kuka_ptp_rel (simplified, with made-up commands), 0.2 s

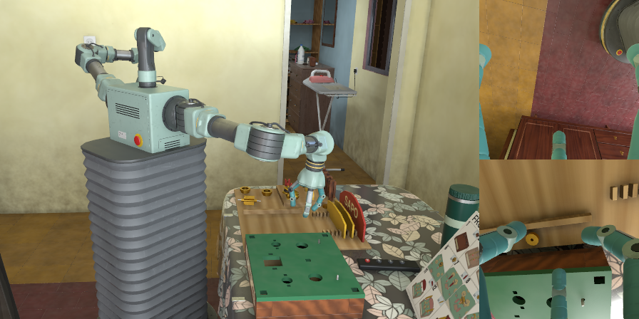R joints 92 102 -104 108 -115 96 -121, 261 -548 132, -3 13 -99, 12 -98 -13, 64, tips 0 -47 147, 30 18 147, -34 19 147. L joints -5 115 6 103 -97 102 -107, 361 502 338, 0 0 -100, 0 -100 0, 142, tips 0 82 147, 71 -41 147, -71 -41 147. Torso joints 368. Base. Camera -886 -1298 737, 70 65 -30, 68 -73 1

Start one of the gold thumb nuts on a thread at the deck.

R: PTP_REL {A1 -1.29, A2 -8.26, A3 0.83, A4 -4.30, A5 1.30, A6 -2.18, A7 2.01}
R: GRIP(51.5)
R: SET_thumb({thumb_x 0.0, thumb_y 7.6, thumb_z 0.0})
R: SET_index({index_x -1.6, index_y -1.3, index_z 0.1})
L: PTP_REL {A1 0.10, A2 -0.03, A3 -0.06, A4 0.06, A5 -0.03, A6 0.02, A7 0.02}
